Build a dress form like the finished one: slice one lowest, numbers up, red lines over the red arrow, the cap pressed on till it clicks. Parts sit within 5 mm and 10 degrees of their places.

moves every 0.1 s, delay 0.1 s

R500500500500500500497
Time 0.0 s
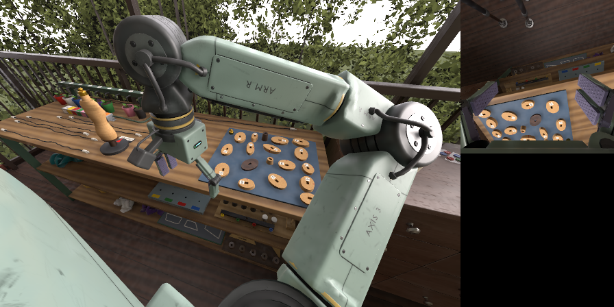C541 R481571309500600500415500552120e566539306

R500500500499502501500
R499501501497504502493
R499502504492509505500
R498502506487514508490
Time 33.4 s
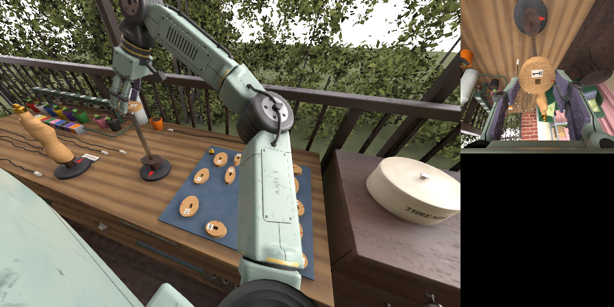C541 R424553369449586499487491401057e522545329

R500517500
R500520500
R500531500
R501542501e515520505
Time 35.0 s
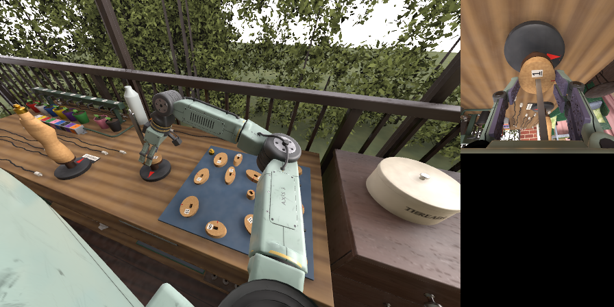C541 R424605369449586499488491401057e535573333

hold
R500500500
hold
hold
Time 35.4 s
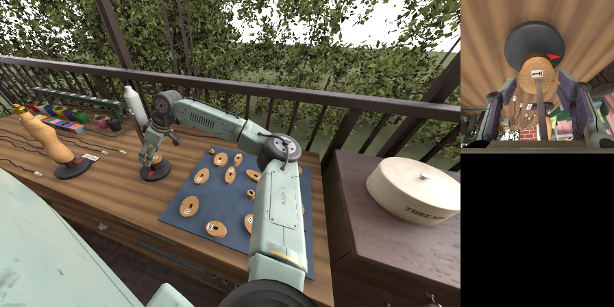C541 R424606369449586499488491401069e535573333

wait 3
R512492498
R525483496e521491493
R540473494e532487488
R549470490500499500500e538488484
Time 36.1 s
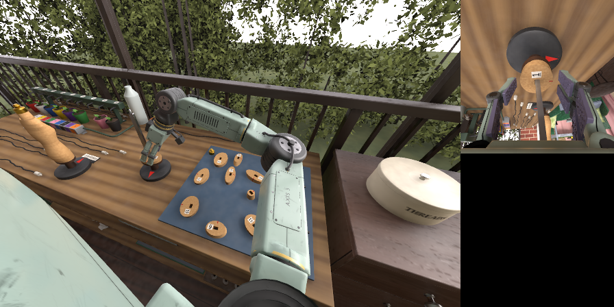C541 R429602368449586499488491401069e539572332

R554475480500494500500e542497481
R557484470500489500500e544504478
R555495463499484499500e542514477
R555503460499479499500e538521477
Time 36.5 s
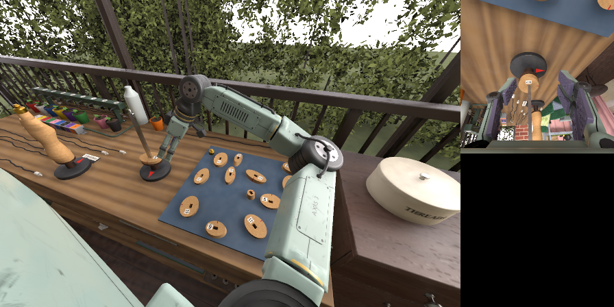C541 R451592361449586496495492400069e557570324

R557506460499475500500e535523476
R559507463499474500500e533522474
R562506468499474499500e528521475
R564507474499474499500e527510473
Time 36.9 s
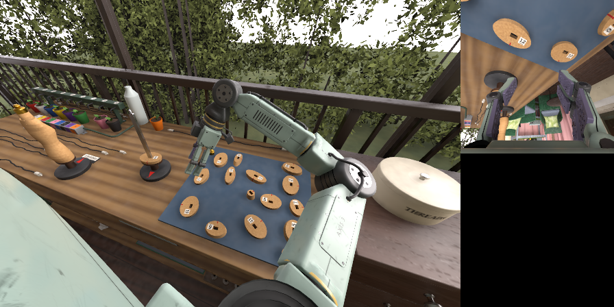C541 R475593345453586480527493404069e573579313

R566507480499474499500
R567507486499474499500
R568507494499474499500
R569507500499474499500e524423457
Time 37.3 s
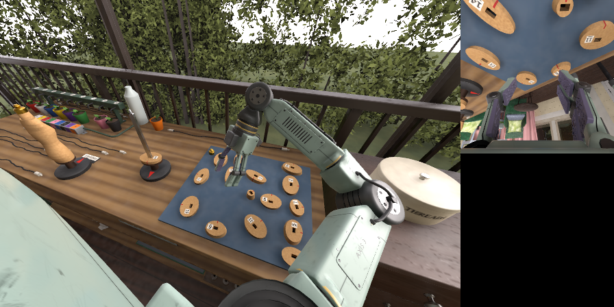C541 R503596336464586465559492420069e583585303

R569506506499474499500e519398456
R576506512500474499500e505412467
R574506518500476500500e495452486
R563507522501479500500e490474502
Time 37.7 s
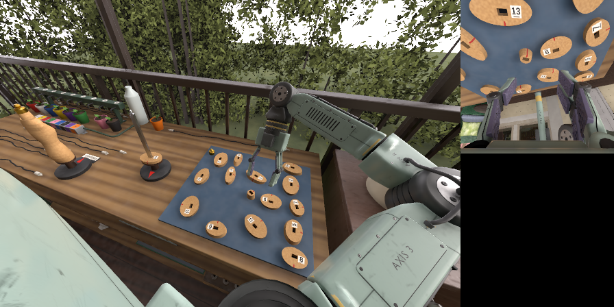C541 R532599339479586453584491447069e589558290

R558511522501483499500e492487506
R548516519501489499500e495499508
R529522513501494499500e499507507
R514525507e501510505
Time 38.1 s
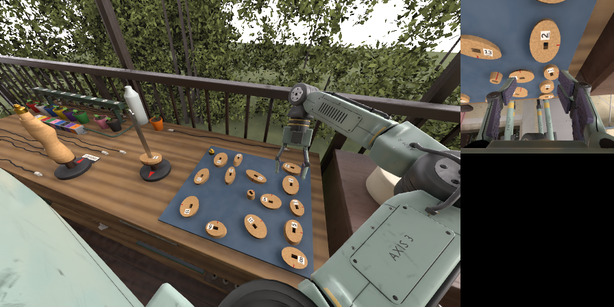C541 R556603347490586450594492468069e586552291

R503517503
R500507501500499499500
R499501501
hold
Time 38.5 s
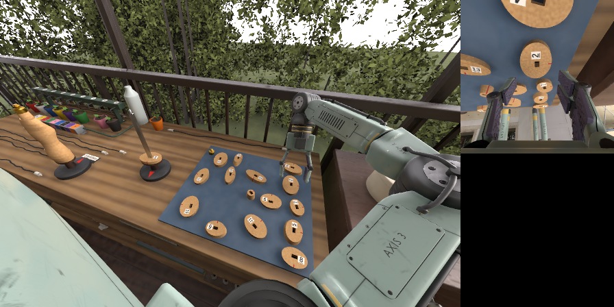C541 R560610349492586450595492470069e586555292

hold
hold
R500511500
R501521500500501500500e501503500
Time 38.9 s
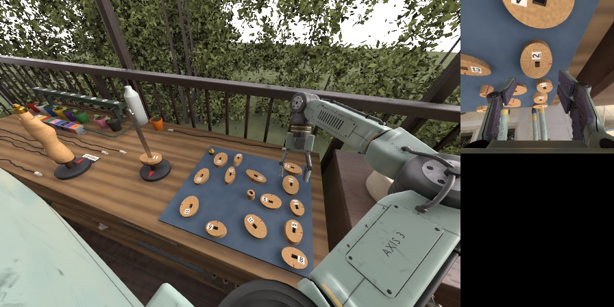C541 R560611349493586450595491471069e587556292

R501524500e499497500
R501520500e499499501
R500512500
hold
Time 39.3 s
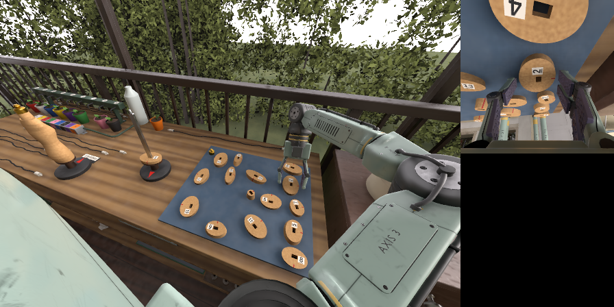C541 R560620349492586450595491470069e586556292

hold
R500499500501500500485
hold
hold
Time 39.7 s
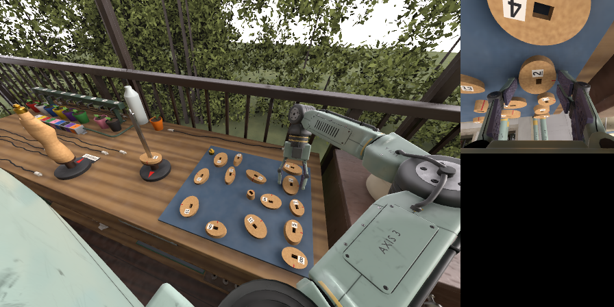C541 R560620349492586450595491470065e586556292

hold
hold
hold
R500500500500500500493
R500500500500500500504
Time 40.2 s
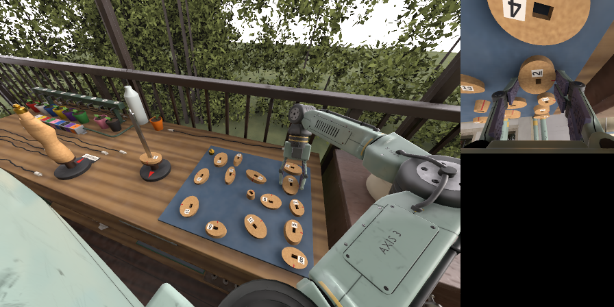C541 R560620349492586450595491470059e587556292

hold
hold
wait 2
R498487500
R494473500e495485499
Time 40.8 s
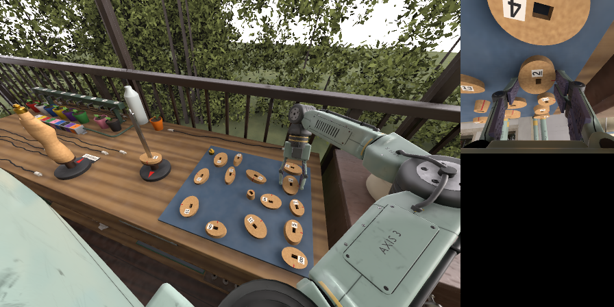C541 R560618349492586450595491470058e586556292

R482460498500502500500e492478499
R469455495499504500500e490476499
R456459494499507500500e489476500
R447465494499511501500e490481501
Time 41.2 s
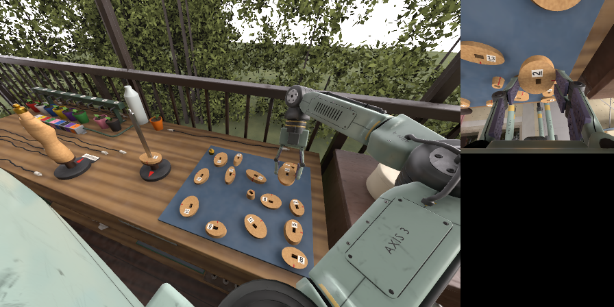C541 R550602347490587451594491466058e584548291

R442468495500516501500e494493503
R441468496500520501500e498504506
R441468499499522501500e498510511
R442468502499522501500e495510515
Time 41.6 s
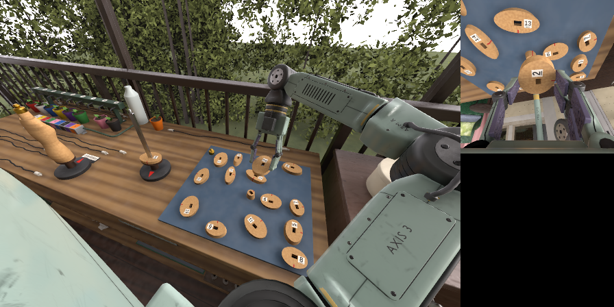C541 R523587345477587456580491441058e580544294

R442469504499521501500e491508517
R442468505500521501500e488506520
R443467509500521501500e484505522
R444468511500521501500e480504524
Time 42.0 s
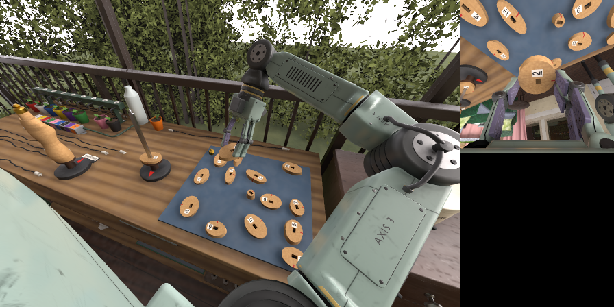C541 R501575347466587463562491422058e576546300

R444469514500522501500e476505527
R444468516500522501500e472502527
R444467518500522501500e466498527
R446469519500521500500e463493523
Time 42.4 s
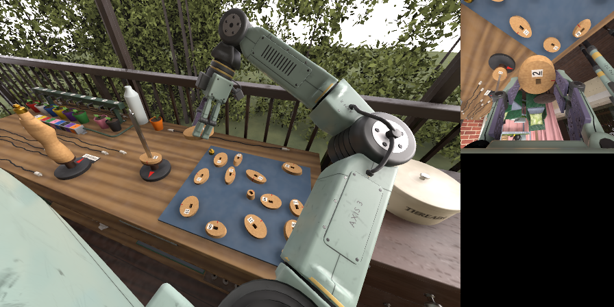C541 R475559354455586477531491405058e562546313

R446468522501521500500e458491522
R446469524501521500500e454488519
R444473525501520501500e450489518
R442477523501518501500e448488514
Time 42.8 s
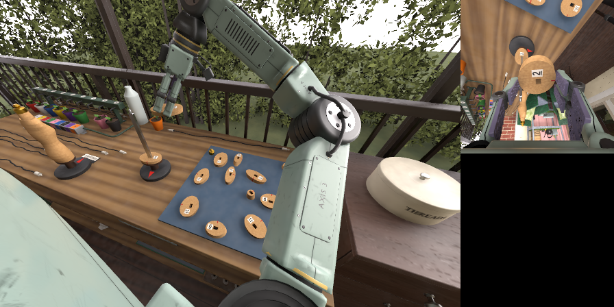C541 R454547362451586489505490401058e548543320

R442485519501514501500e446494513
R444492514501509500500
R454498510501505500500
R469499507
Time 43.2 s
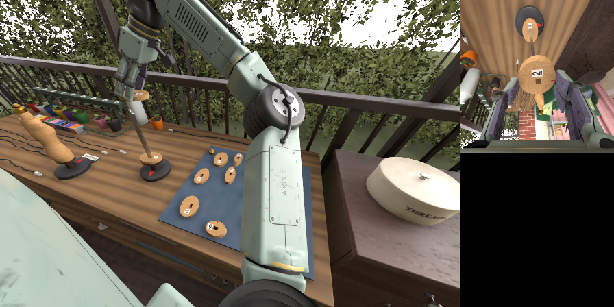C541 R430541368450586497488490401058e524540325

R485500504
hold
hold
hold
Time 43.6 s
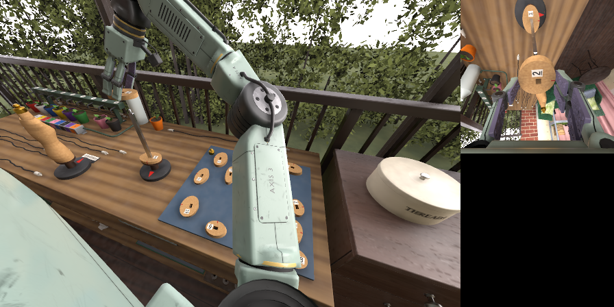C541 R424541370449586499487491401058e515539326

R500511500
R500522500
R500526500e513511505
R501522500
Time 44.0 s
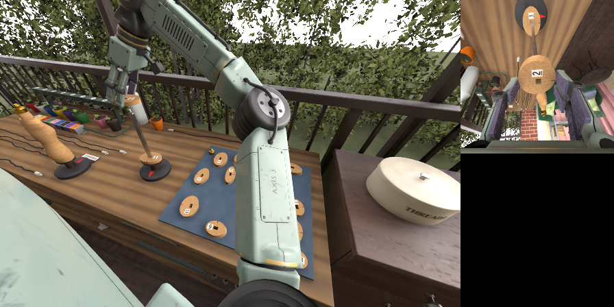C541 R424547370449586499487492401058e518541327

R500518499
R500515500
R500515500500500499500
R500518500
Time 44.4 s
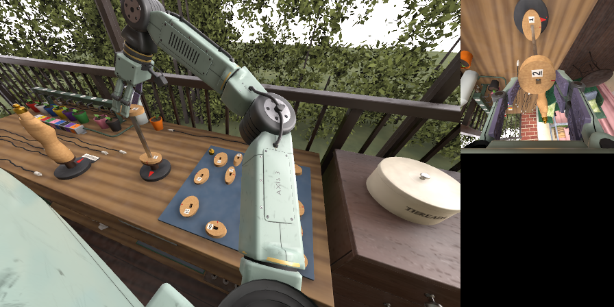C541 R424555370449586499487491401058e522545328

R500528501
R501539501e515519505
R501546500e517522505
R500548500e516523504
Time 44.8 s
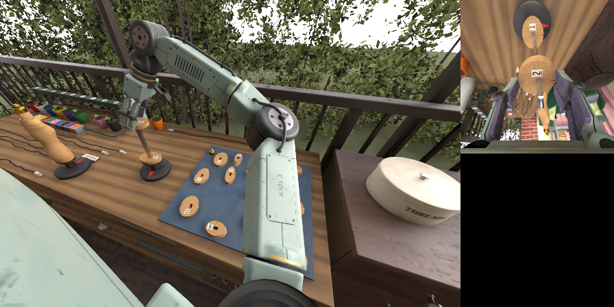C541 R424568370450587499487492401058e526551330

R500548500e513525504
R500550500e511525504
R500547500e510524503
R500543500e509523502
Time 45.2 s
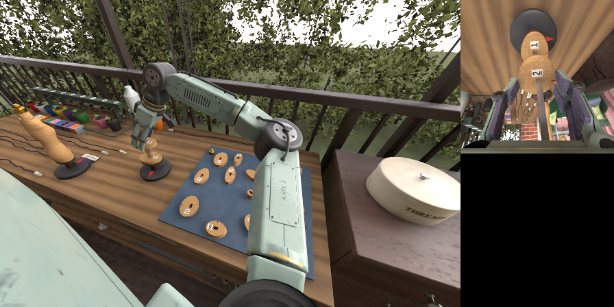C541 R424589370450587499487492401058e532562332

R501533500e507517501
R500523500
R500511500
R500503500
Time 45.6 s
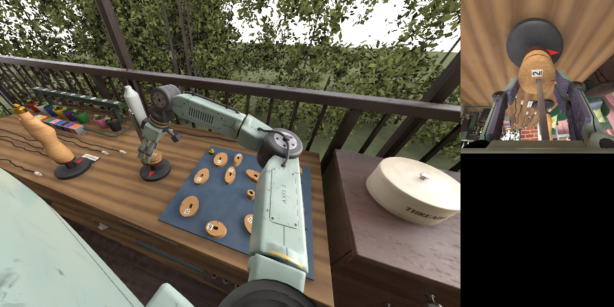C541 R424602370450587499487492401058e534569333

hold
hold
R500500500500500500512
hold
hold
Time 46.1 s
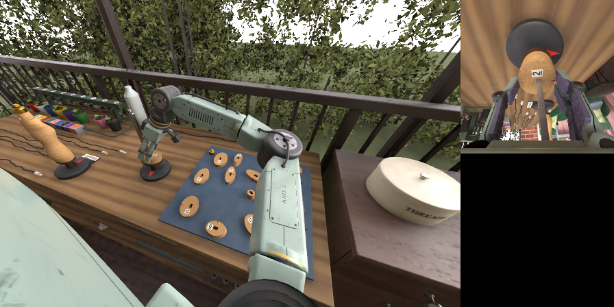C541 R424602370450587499487492401064e535570333

R500500500
hold
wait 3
R512493498
R526485497
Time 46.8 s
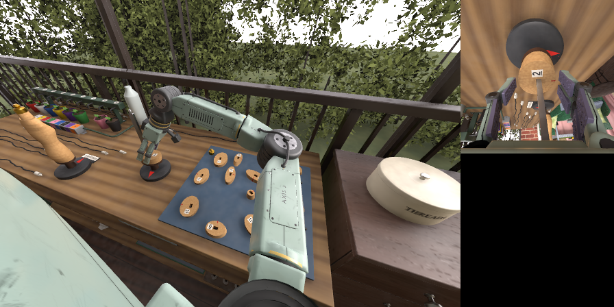C541 R424602370450587499487492401071e535570333

R541478496500503500500e535492487
R550476497500507500500e542489482
R550482500500517500500e544487478
R545492504499528500497e542485475
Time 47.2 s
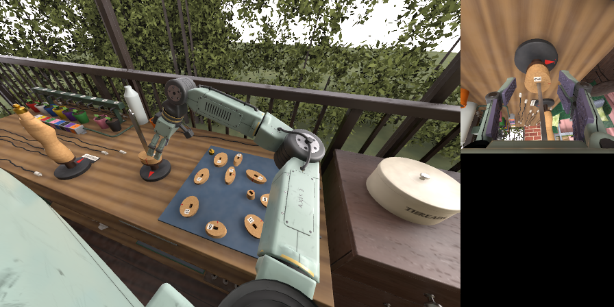C541 R440594368450586502482492402071e548567328

R541500508499535500500e535482475
R540505511499538500500e530481475
R538508513500539500500e523479477
R537509513500538500500e516477479
